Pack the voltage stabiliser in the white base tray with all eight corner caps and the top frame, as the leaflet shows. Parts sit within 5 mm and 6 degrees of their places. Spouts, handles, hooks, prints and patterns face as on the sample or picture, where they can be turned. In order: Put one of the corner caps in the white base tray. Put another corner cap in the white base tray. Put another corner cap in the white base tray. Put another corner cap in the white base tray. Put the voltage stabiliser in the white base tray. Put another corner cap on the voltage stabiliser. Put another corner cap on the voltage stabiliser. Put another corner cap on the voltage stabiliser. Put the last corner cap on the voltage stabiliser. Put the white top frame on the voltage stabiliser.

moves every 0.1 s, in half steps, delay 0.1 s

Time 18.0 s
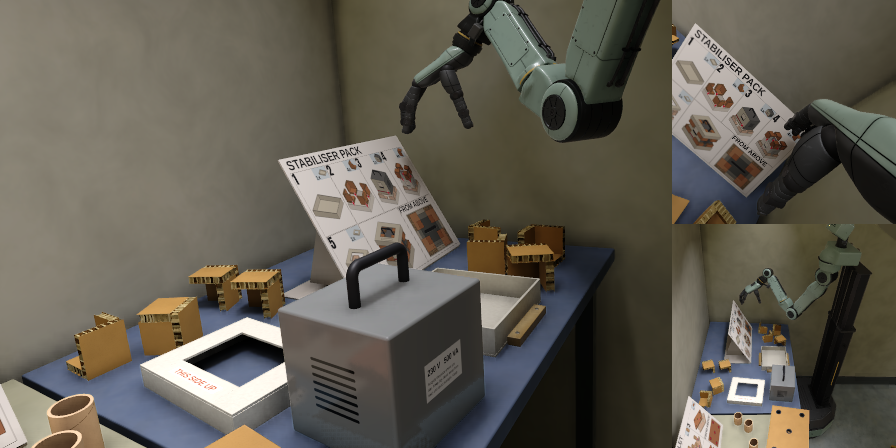C512 R559513546500600500412500547115t519487648i527625649m505626650r484626645e604509471

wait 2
Ri501500500m501500500r500488501
Ri502500500m502500500r500451492
Ri503500500m502500500r502430465
Rm502500500r503441438
Rr503473446
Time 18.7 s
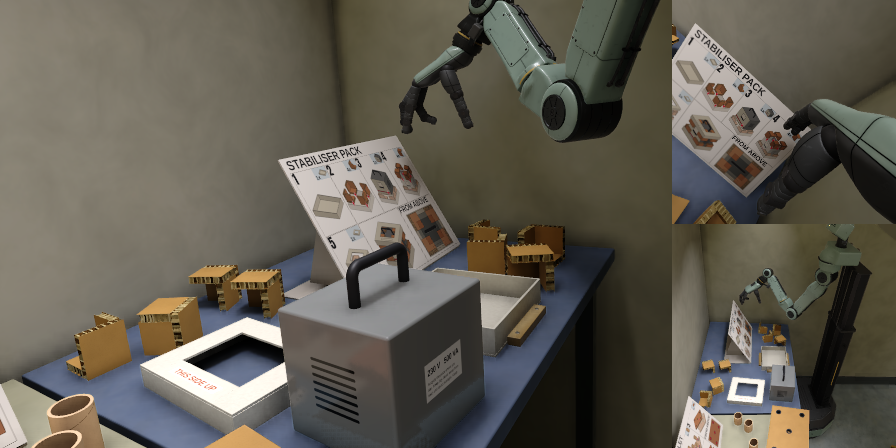C512 R559513546500600500412500547115t519487648i530625649m507626650r484562623e604509471

Rr501495471
Rr500500491
hold
R500504500r500500499
R500518500e500518500
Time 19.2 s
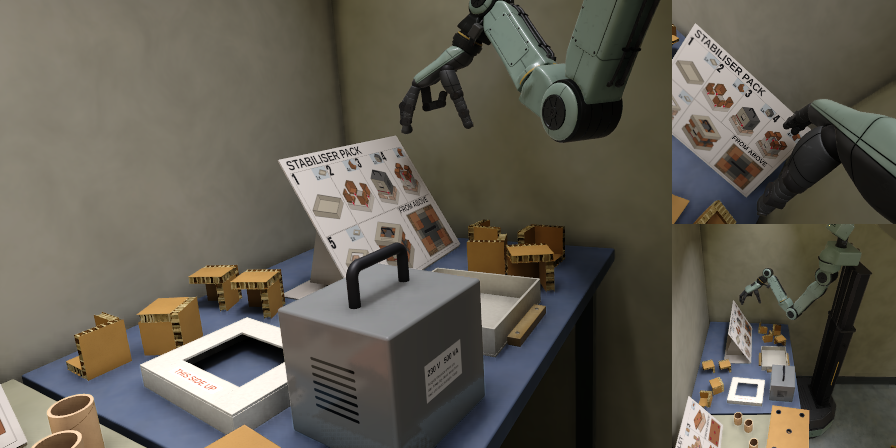C512 R559513546500600500412500547115t519487647i530625649m508626650r487548580e604509471

R500534500e500536502
R500544500e500544500
R500552500e501544494
R500550500e501542494
R500540500e500540500
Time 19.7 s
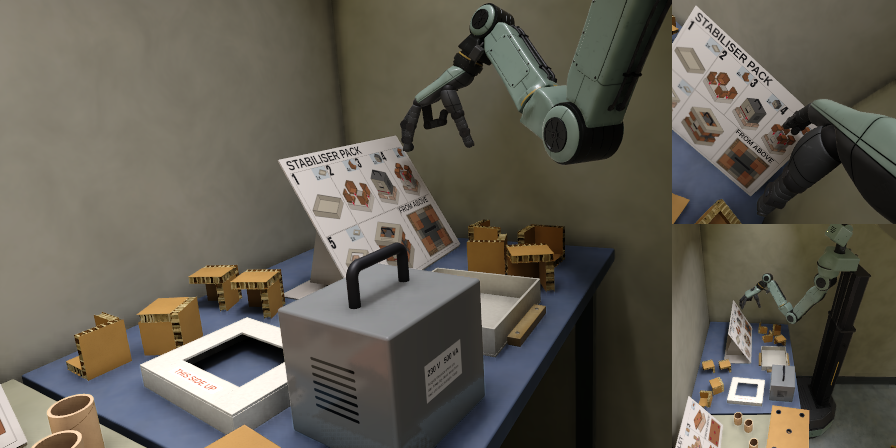C512 R559526546500600500412500547115t519487647i530625649m508626650r486548580e604520470

R500536500e500540502
R500538500e500540500
R500534500e498538502
R500522498e497534507
R500508498
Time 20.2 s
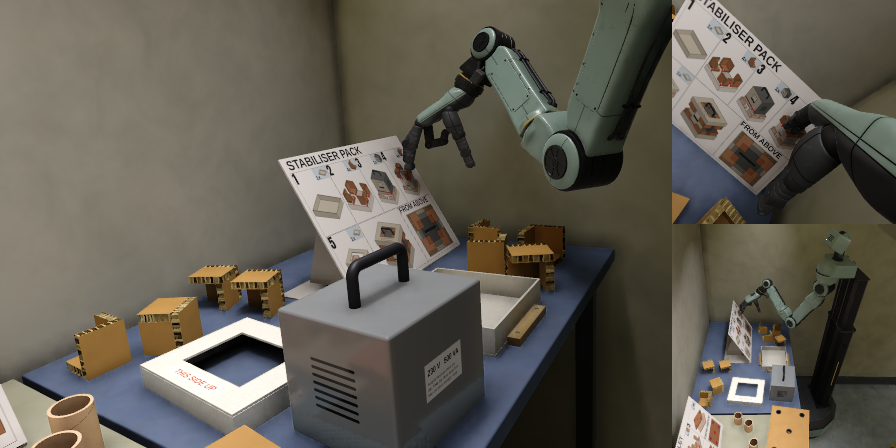C512 R560534546500600500412500547115t519487647i530625649m508626650r486548580e604529470

hold
hold
R500502500
hold
R502502500t500502501i500495501m500498500
R506506497502502500500t500506501i500492501m500494500
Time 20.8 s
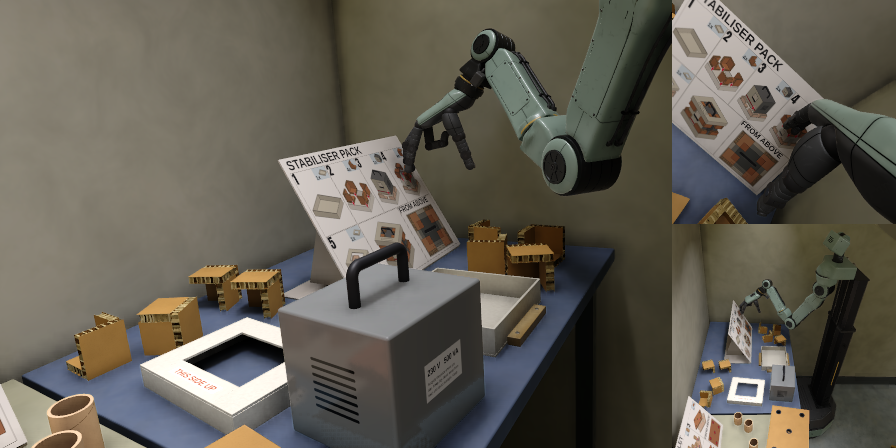C512 R560535546500600500412500547115t519487648i530623650m508625650r486548580e604531471

R510510496504504499500t500509501i500490500m500491500
R511510496504506497500t500511501i500490500m500490500
R511512494504506497500t500509501i500490500m500489500
R517518491504508497500t500506500i500490500m500489500
R523524490506510497500t500503499i500489500m500489500
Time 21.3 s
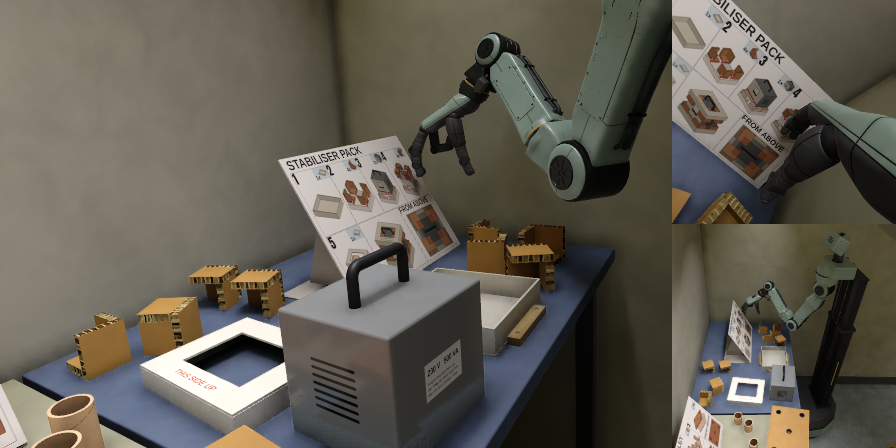C512 R562538544502600503414500551089t520501651i530608650m508611650r486548580e605533467

R527526489507510495500t500502498i500489500m500489500
R529526489507512495500t500506499i500489500m500489500
R529528489507514495500t500509500i500489500m500489500
R528530487507514495500t500510500i500495500m500490500
R528530487507512495500t500511500i500495500m500495500
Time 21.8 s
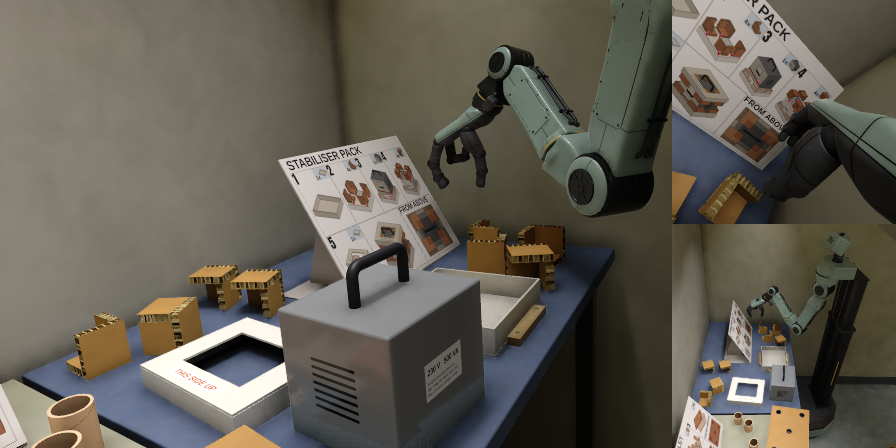C512 R570545542507599509421500561064t520509649i530591650m508593650r486548580e608537456

R529530489507512493500t500511500i500496500m500495500
R525530490507512493500t500511500m500496500
R519528491505510495500t500503500i500497500
R513526494504506497500i501500500m500499500
R511524496504504497500t500501500
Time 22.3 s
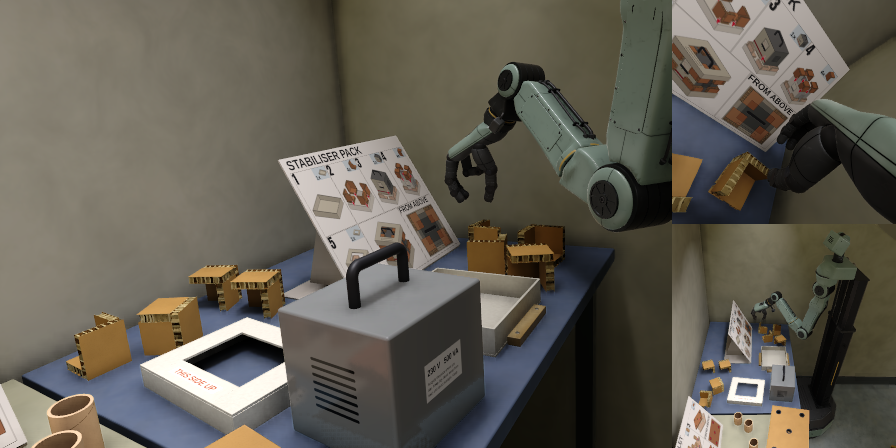C512 R578554539513598514428500569045t520522649i530585650m508586650r486548580e611541442

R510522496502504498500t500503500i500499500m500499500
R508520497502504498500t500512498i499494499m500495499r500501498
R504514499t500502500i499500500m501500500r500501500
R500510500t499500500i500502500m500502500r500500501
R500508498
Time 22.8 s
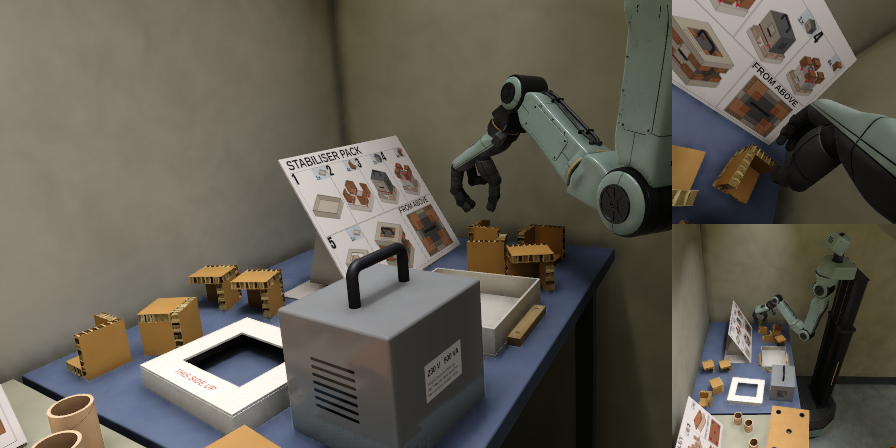C512 R579558539515598515430500571037t520528648i530584650m508584650r486549579e612541438

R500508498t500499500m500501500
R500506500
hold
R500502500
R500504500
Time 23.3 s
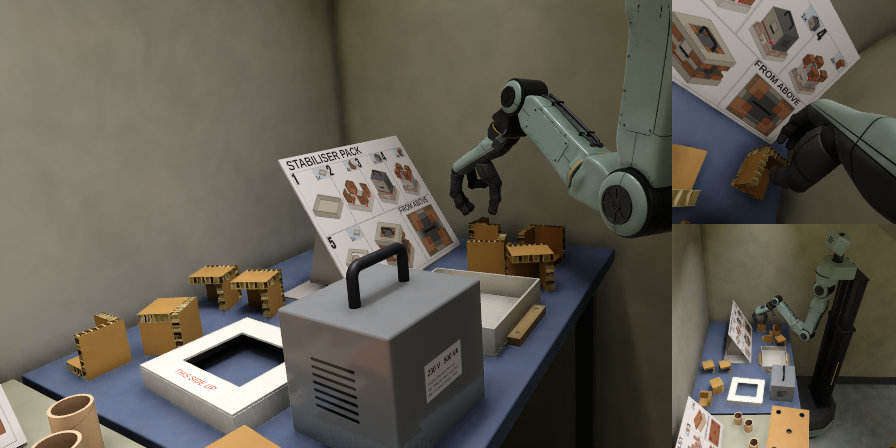C512 R579560539515598515429500571041t519526648i530586650m508586650r486548580e612542437

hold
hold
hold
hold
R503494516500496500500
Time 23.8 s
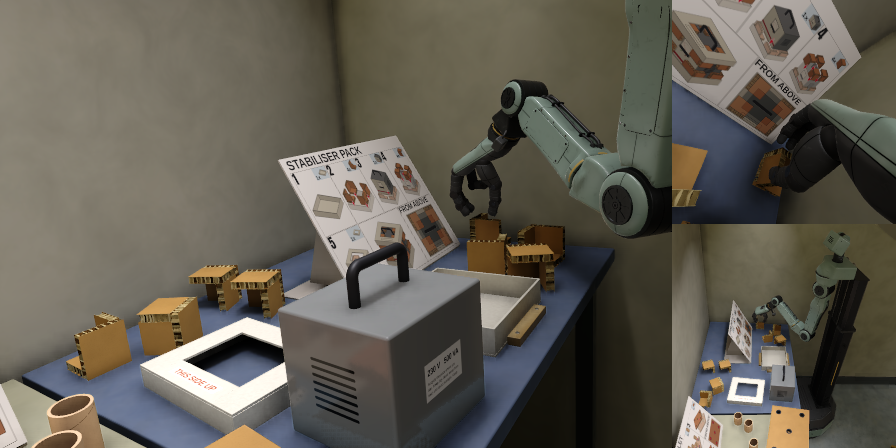C512 R579560539515598515429500571041t519526648i530586650m508586650r486548580e612542437

R505490532500492500500
R508494545498490500500
R511498551500490500500
R513500538
R510504523
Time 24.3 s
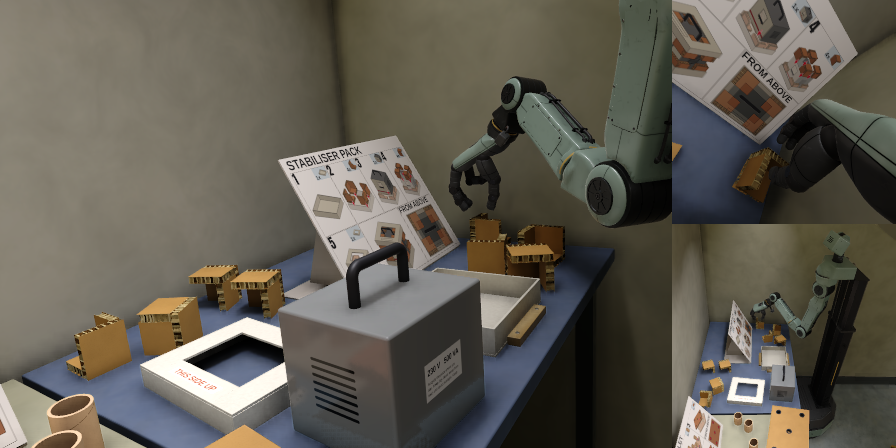C512 R582559549514598515424500565041t519526648i530586650m508586650r486548580e612540448

R508504511
R503502508
hold
R500500502
hold
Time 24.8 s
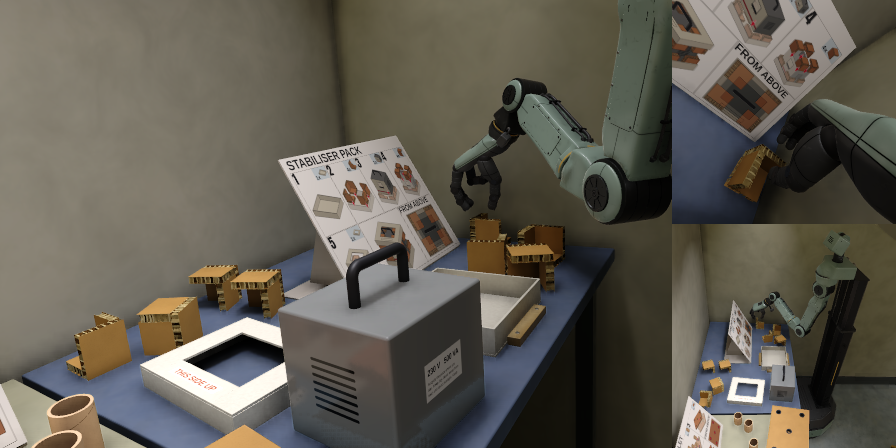C512 R583560552514598516424500565041t519526648i530586650m508586650r486548580e612539449

hold
R500498500504498497500
R501496504507498495500
R501492508512500490500
R502490512516498485500
R502492510516498485500
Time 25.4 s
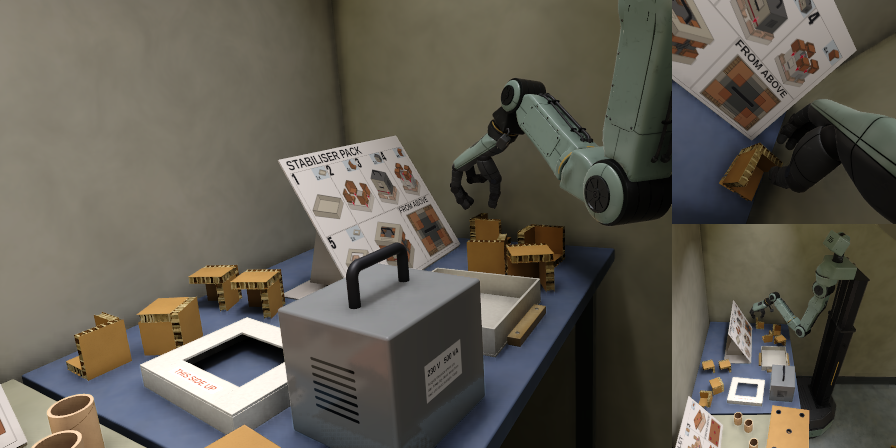C512 R583559553519595523424500565041t519526648i530586650m508586650r486548580e611540448

R501496508512498490500
R503502506509498494500
R501506504506500497500
R500508500
R500506500
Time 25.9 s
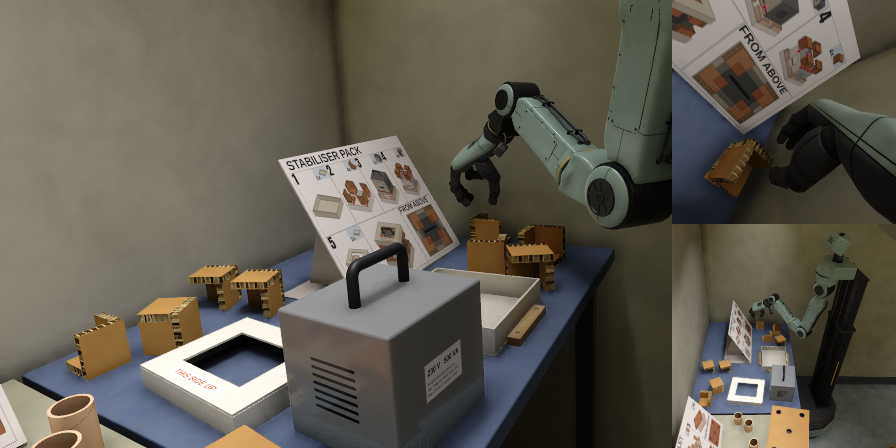C512 R584558555525591531423500564041t519526648i530586650m508586650r486548580e611540445

R500504500
hold
hold
hold
R500512500t500503500i500497500m500497500
R500526500t500507500i500493500m500493500
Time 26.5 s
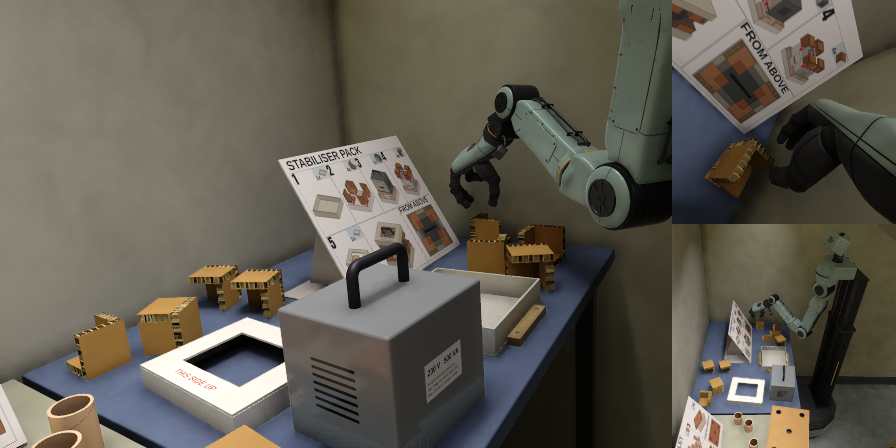C512 R584559555526591531423500564041t519526648i530586650m508586650r486548580e611540445

R500538500t500510500i500490500m500490500
R500542498t500505500i500495500m500495500
R500536498t500503500i500495500m500495500
R500526500i500499500m499500500
R500516500t500503499i500498499m500498499r500500498
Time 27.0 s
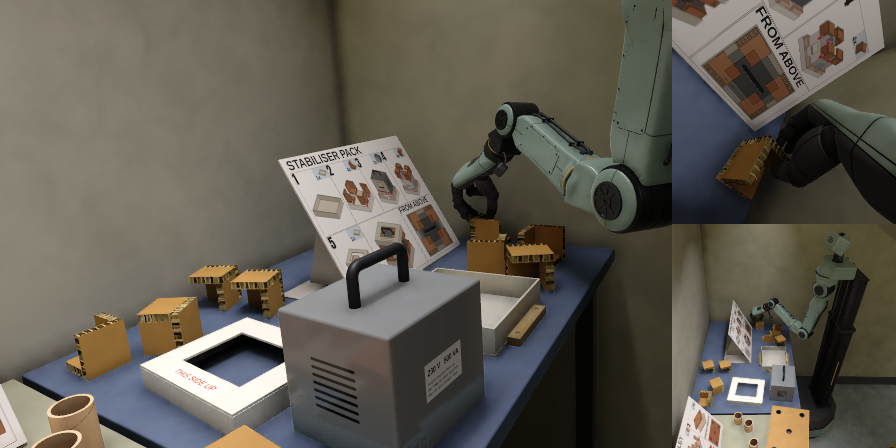C512 R584569555526591531423500564023t520535649i531577650m508577650r486548580e612541442

R500508500t499500500i500499500m500499500r500500499
Rt500499500i500501500m500501500
Rt500502500i500499500m500499500r500500499
Rt501504499i500498499r500500497
Ri500498500r500500496
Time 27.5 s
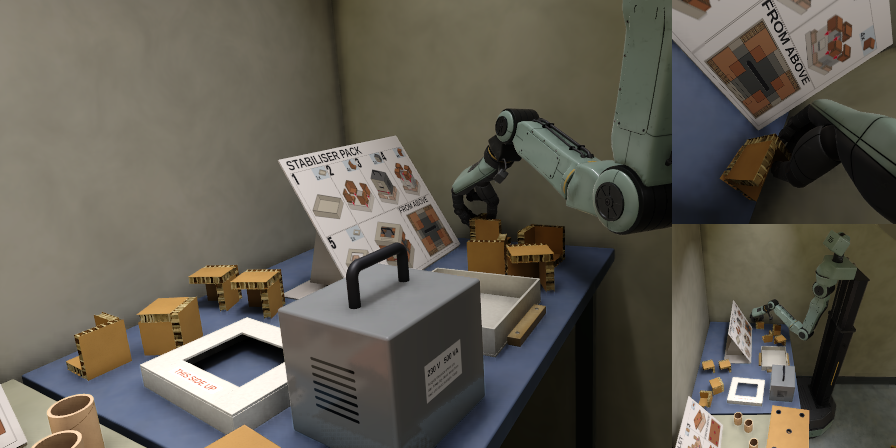C512 R584571555526591531423500564020t519536648i531575650m508576649r487548578e612541441

Rt500499501i500500501r500500502
Rt500501501i500497501m500496501
Ri500495500
Rt500505500i500494499m500495500
Rt500505500i500494500m500494500
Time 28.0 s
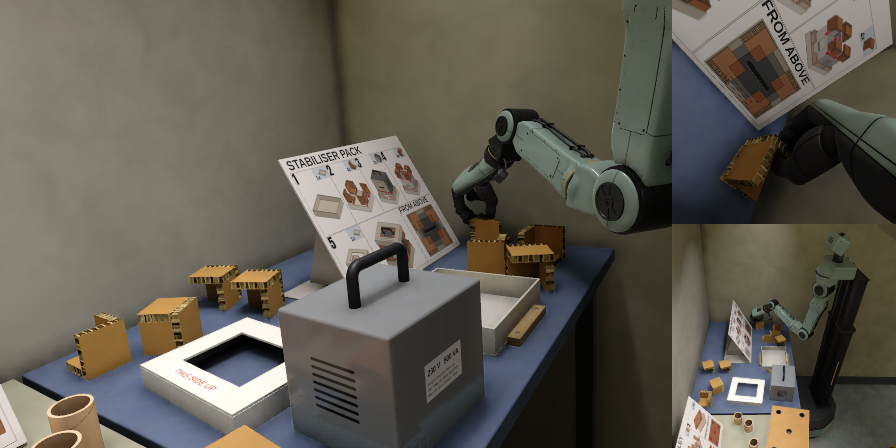C512 R584571555526591531423500564013t520539649i531571650m508572650r486548580e612541441

Rt499500500i500499500m500497500
Rt500504499i499498499m500498499r500500499
Rt501506498r500500497
R500498500t501508498i500497499m500497498r500500496
R497486494
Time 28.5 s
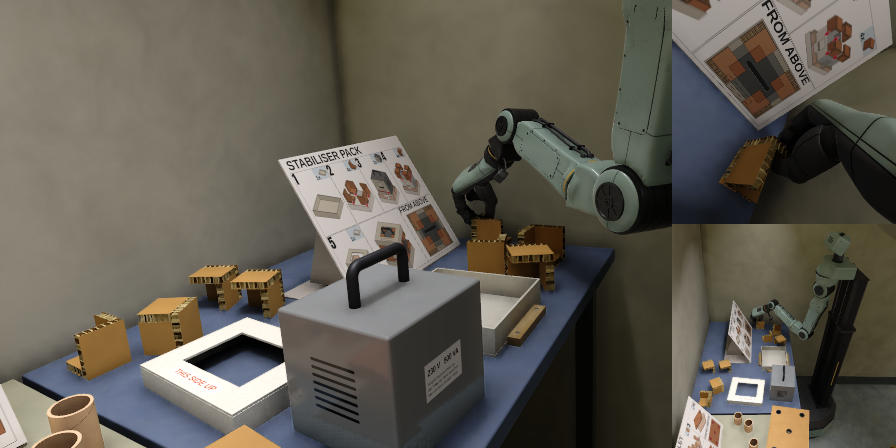C512 R584571555526591531423500564011t520539649i530569650m508570650r486548578e612541441

R492468487i500496499r500500497
R485448472
R476436457r500501497
R465438439
R457448424498500498500
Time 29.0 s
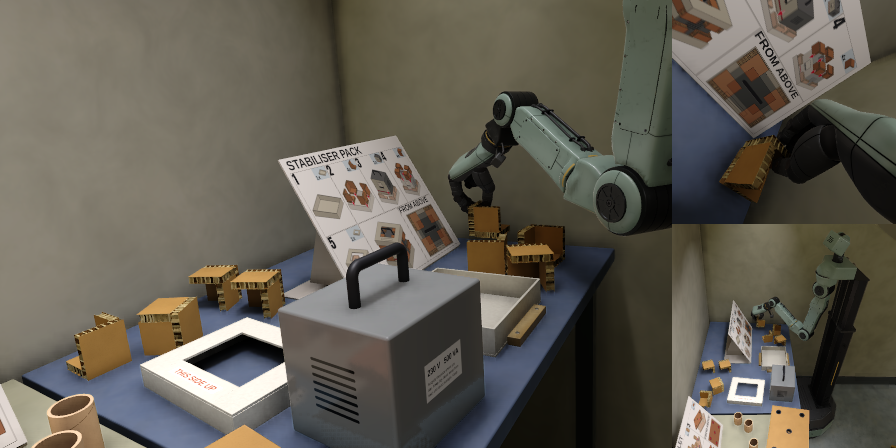C512 R580559548526591532423499564010t520540649i531569650m508570650r486549573e611541438

R451462415498498498500
R448472411
R446478410
R446482410
R446486408498498500500
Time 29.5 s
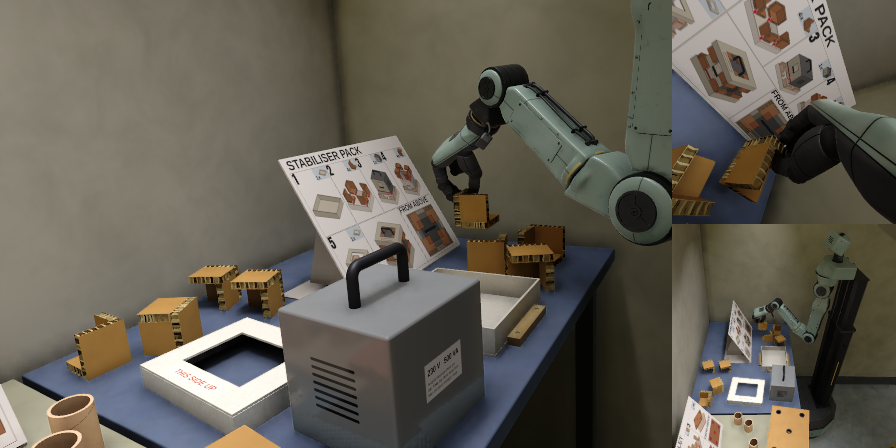C512 R567550526526591532422500563010t520540649i531569650m508570650r486549572e613542429

R448490408
R448492411
R449496415498498500500
R451500417
R452504419498498500500
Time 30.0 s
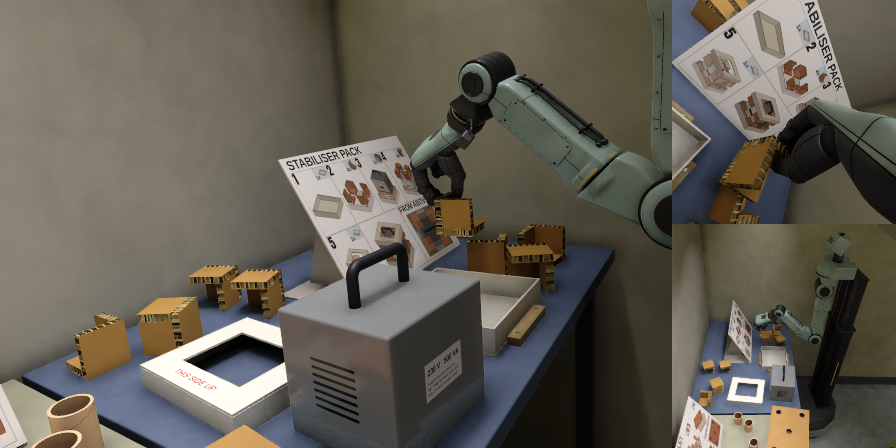C512 R552547499526591532421500562010t520540649i531569650m508570650r486549572e619542422

R452506419
R452508421
R452510421498498500500
R451514417
R449518413
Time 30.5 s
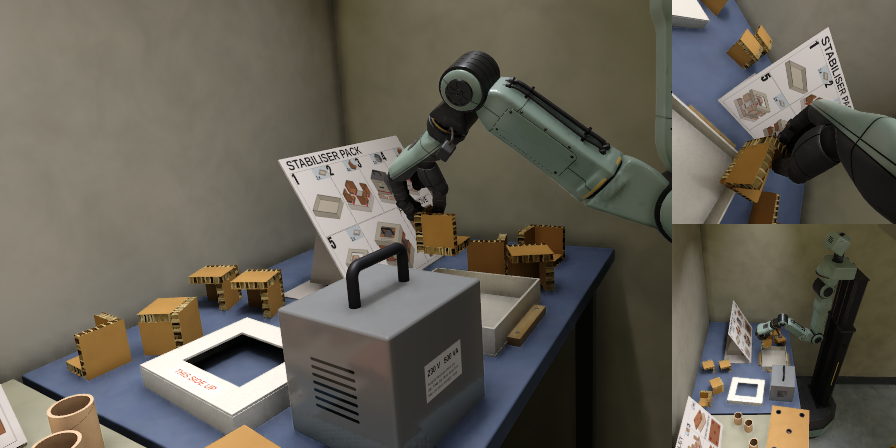C512 R538549477525591533421500561010t520540649i531569650m508570650r486549572e619542424

R449520413498498500500
R451520417
R458516430498498500500
R469514449
R483514470
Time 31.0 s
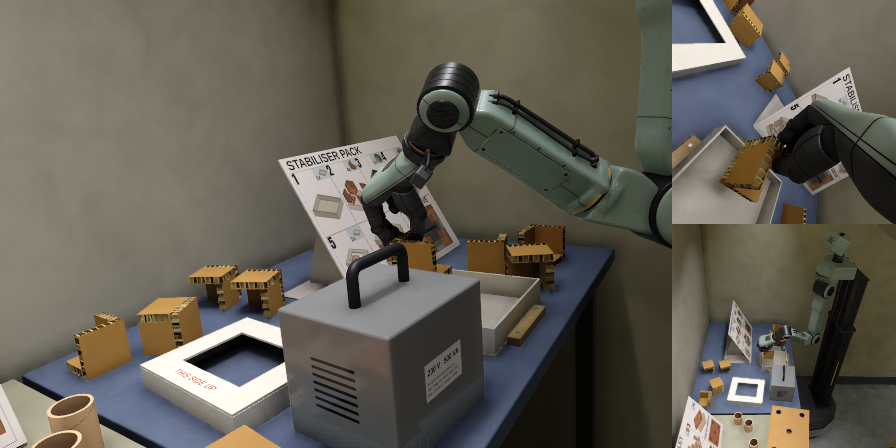C512 R527553456525591533420500560010t520540649i531569650m508570650r486549572e613542425

R492516487
R497512496
R500508500
R500504500
hold
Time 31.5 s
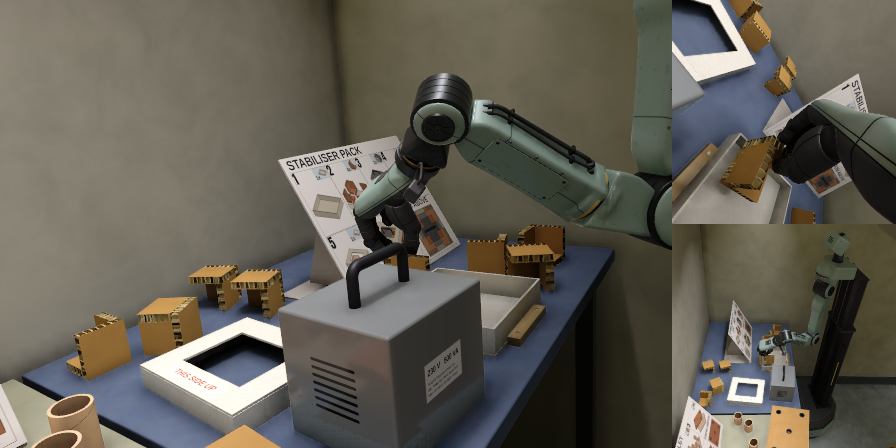C512 R524557452525591533420500560010t520540649i531569650m508570650r486549572e612542425

R500500500
hold
R500500500500500502500
R500506502499502504500
R498514502497502509500
R496530503497504509500
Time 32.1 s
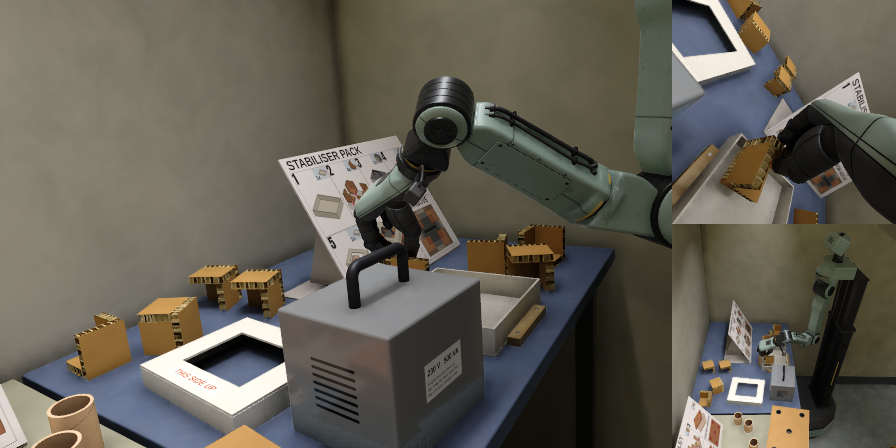C512 R524558452523592532420499560010t520540649i531569650m508570650r486549572e613542425

R496542501499504508500
R496542499
R494536499
R492526499
R492516499
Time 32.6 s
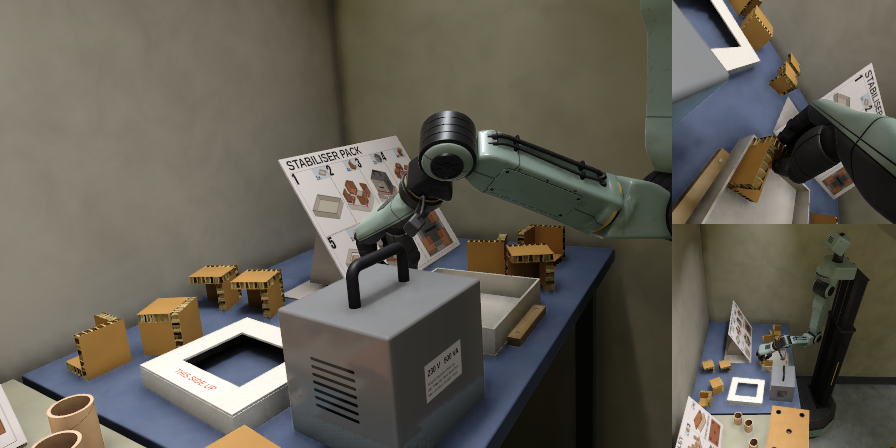C512 R522569452519593531422496562010t520540649i531569650m508570650r486549572e619542426

R494508499
R498506498
Rt502507499i499496499m500497499
hold
hold
hold
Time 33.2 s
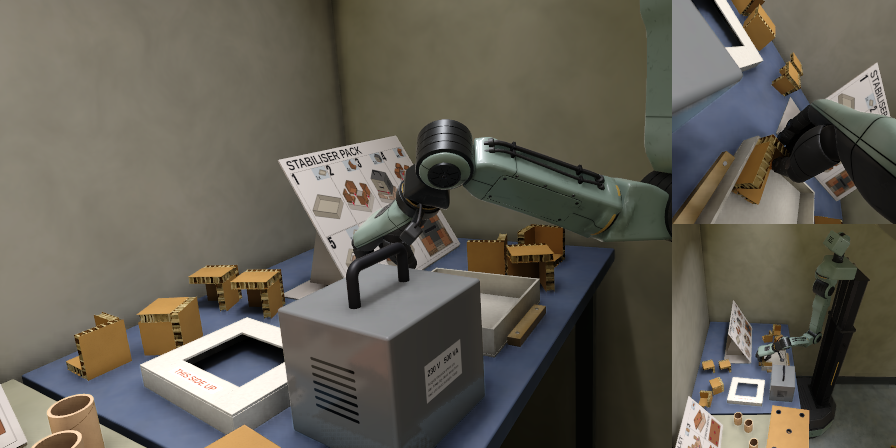C512 R521570452519593531422496562010t520540649i531569650m508570650r486549572e618542426

Rt501504499i499497499m499498499
R500500502t500501500i500499500m500499500
Rt500499500i500501500m500501500
hold
Rt500499500i500501500m500501500
Rt500499500i500501500m500501500
Rt500497500i500504500m500504500
Rt500494500i500508500m500507500r500499502
Rt500492499i500510499m500509499r500499505
Rt500491499i500510499m500510499r500499506
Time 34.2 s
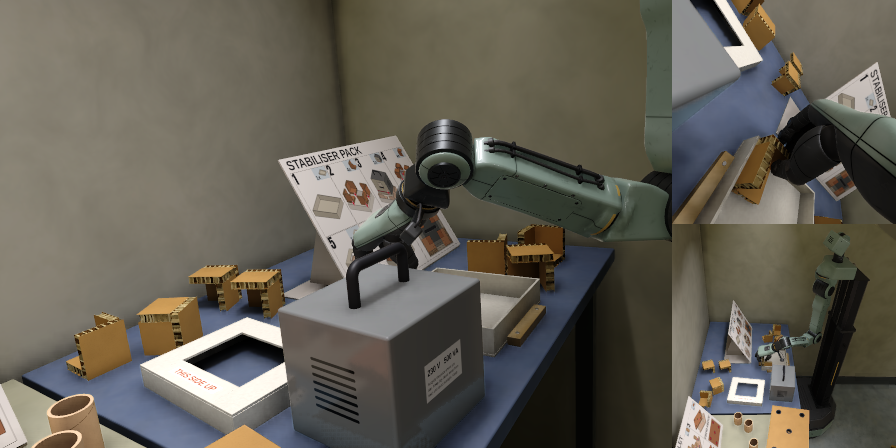C512 R521570452519593531422496562026t520533649i531578650m509578650r487549575e618542426

Rt500492500i500509500m500508500
Rt500496500r500500502
Rr500500501
Rr500500501
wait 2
R500496500
R500482500
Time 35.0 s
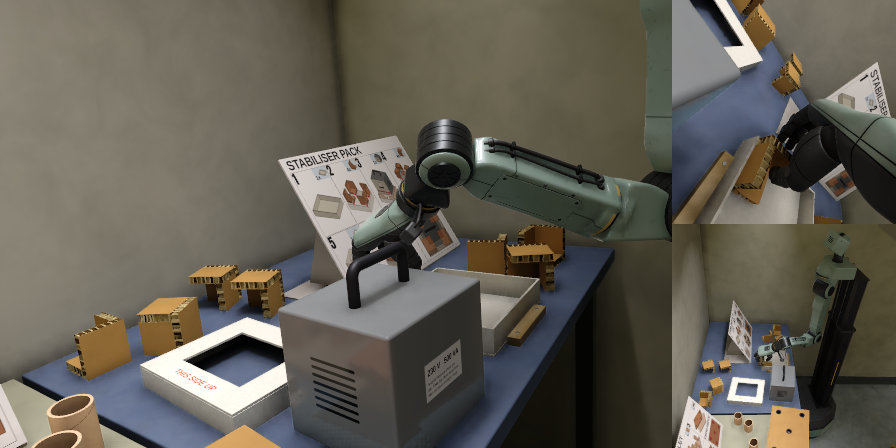C512 R521570452519593531422496562040t520526649i531586650m509586650r487548579e618542426

R494466499
R475450496496500503500
R452444492493500507500
R425462490491500510500
R407484488490500512500
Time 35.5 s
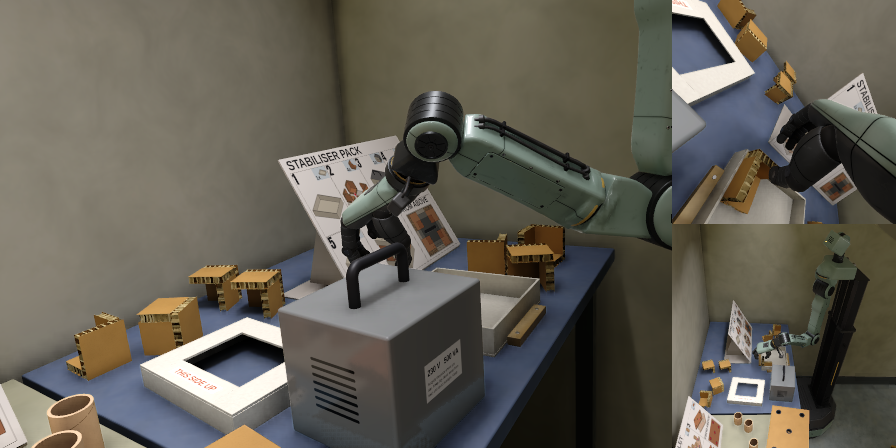C512 R516560451516595528422495562040t520526649i531586650m509586650r487548579e610542425

R400494487488500514500
R402496486486500515500
R402498486486500515500
R400498487489498516500
R400498485489498516500
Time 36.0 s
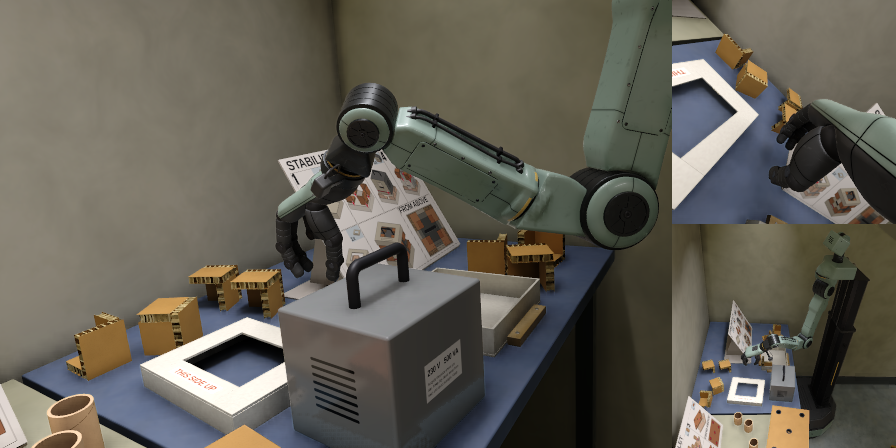C512 R488557447505598517423493563040t520526649i531586650m509586650r487548580e589539424

R402500484489500516500
R400500487487500517500
R400500487487498517500
R400498487489498516500
R402498486489498516500
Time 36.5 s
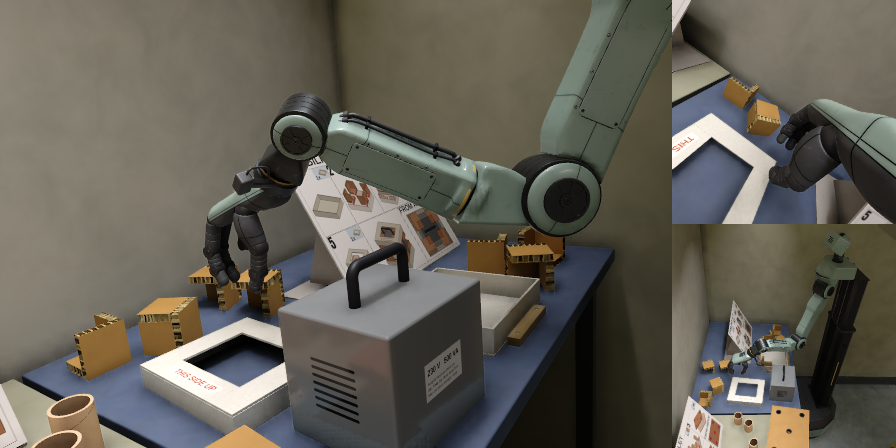C512 R460557442492600505423490563041t520526649i531587650m509586650r487548580e571532425

R402500484487498517500
R400500485487500517500
R400500487489500516500
R402500486489498516500
R407500488489498516500
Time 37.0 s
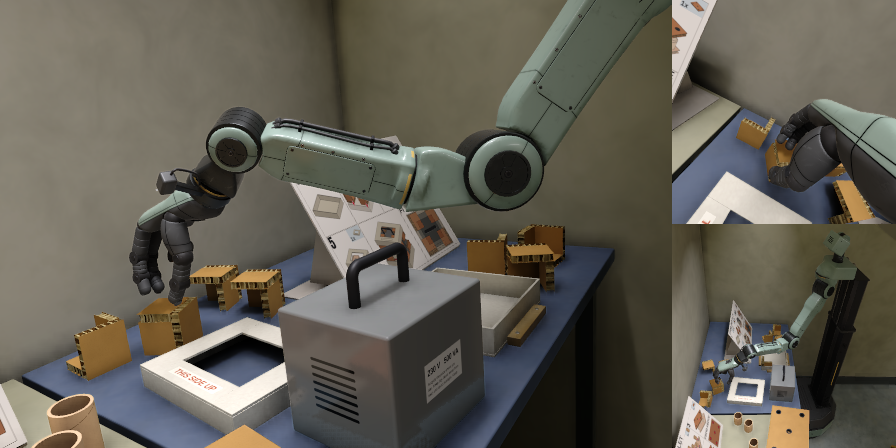C512 R431557438479598494424487564041t520526649i531587650m509586650r487548580e553522425

R413500489489498516500
R427500490490500514500
R446502493494500511500
R466506494
R483510497499500504500
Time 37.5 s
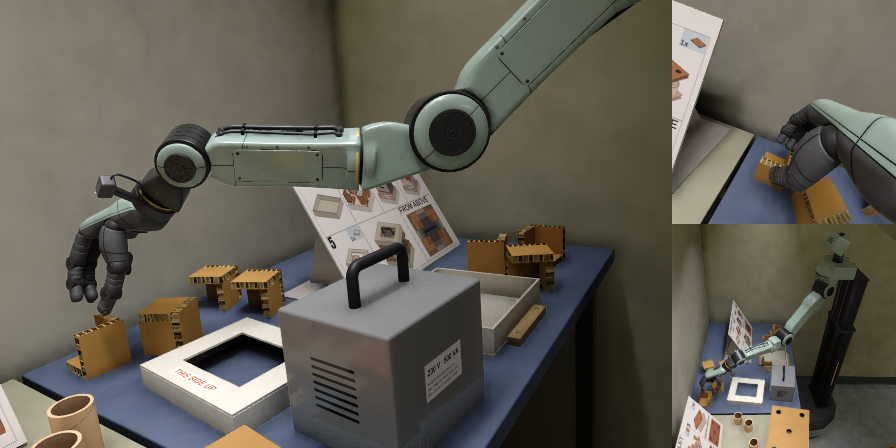C512 R409557434468593485425485564041t520526649i531587650m509586650r487548580e538508426

R494510499
R500508500
R500504500
hold
hold
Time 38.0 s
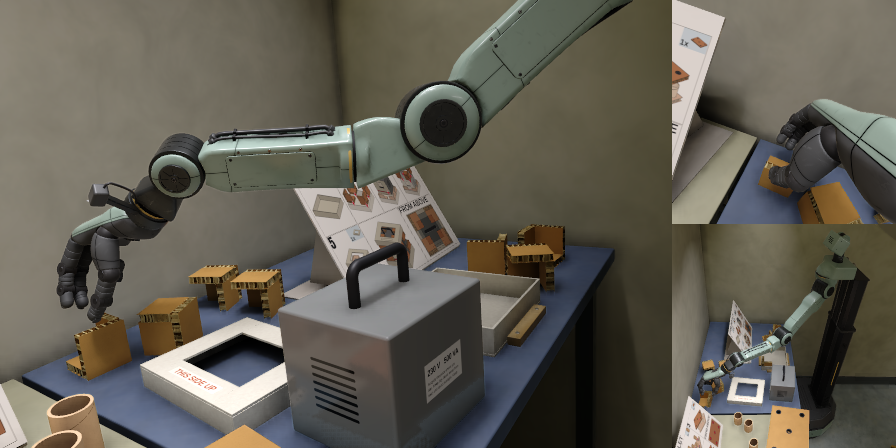C512 R406558434466593484425484564041t520526649i531587650m509586650r487548580e536506426

hold
R502514500t500504500i500495500m500496500
R502528498498500500500t500507500i500492500m500492500
R500540498t500510500i500494500m500493500
R500544500t500504500i500494500m500494500
R500540500t500504500i500495500m500495500
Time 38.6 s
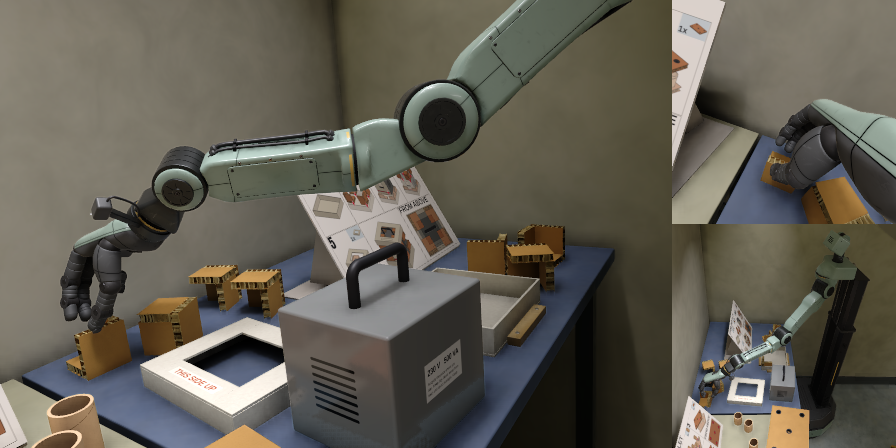C512 R406564433466593483425484564027t520533649i531580650m509579650r487548580e536505426

R500528500t500501499i499497499m499498499
R500516500t500504499i499497499m499498499r500501497
R502508500t500501500i500499500m500499500r500500501
R500502500i500499500m500499500r500500501
Rt500502500i500499500m500498500r500500498
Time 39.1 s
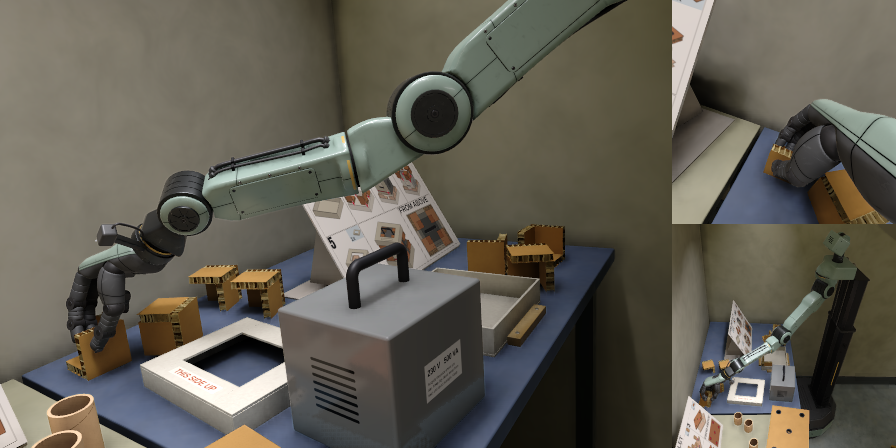C512 R406571433466593483425484564018t520538648i530575650m508575649r487549578e534503426

Rt499500500i500500501m500501500r500500501
Ri500501500m500501500r500500501
Rt500499500
Rt500502500i500496499m500497500
Rt500504500i500496500m500496500
Ri500496500m500496500
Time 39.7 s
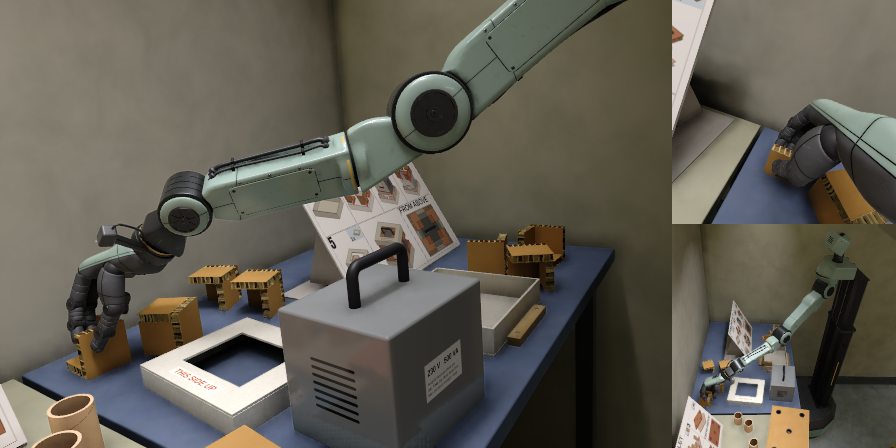C512 R406571433466593483425484564014t519539648i531572650m508572650r487548580e534503426

Rt500504500i500496500m500496500
Rt500499500i500501500m500495500
Rt500502500i500499500m500500499
Rt501505498i500498499m500500499r500500497
Rr500500496
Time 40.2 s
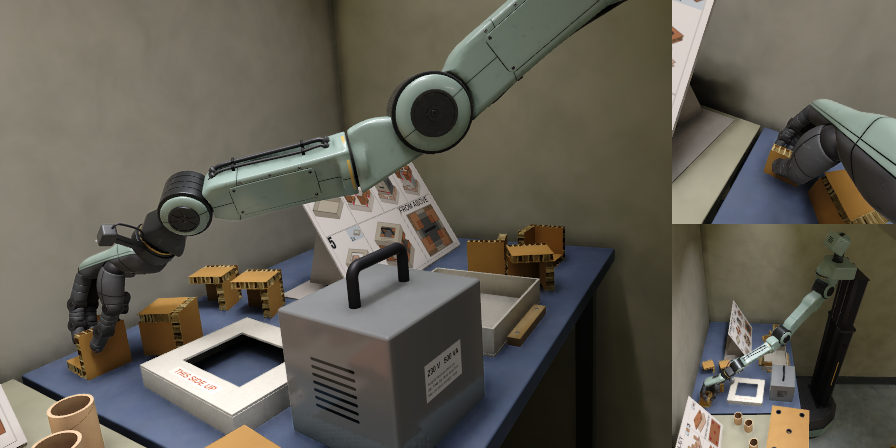C512 R406571433466593483425484564012t519540649i531571650m508571649r487549579e534503426

R500494500t500505499m500498500
R500478500r500500497
R500458500m500497499r500501497
R500432500r500501497
R504414499500498500500
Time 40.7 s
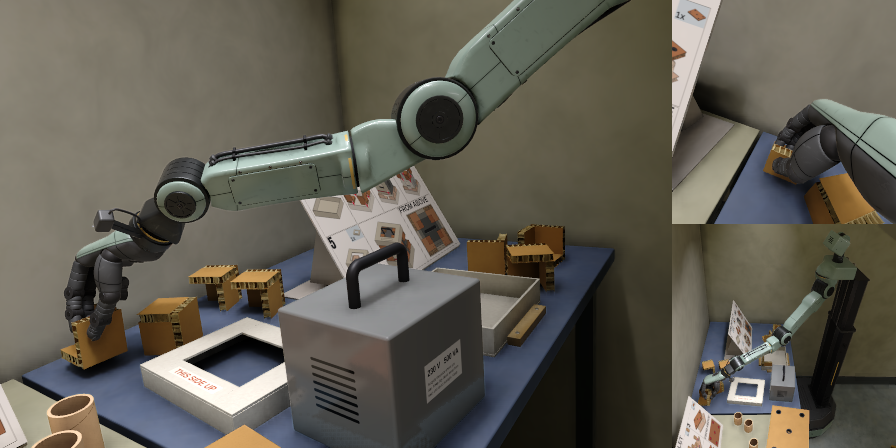C512 R406562433466593483425484564011t519540649i531571650m508570650r487549573e536505426

R514412502500498498500
R525420506500498498500
R546442508500496498500
R563464510500494498500
R573474512498492498500
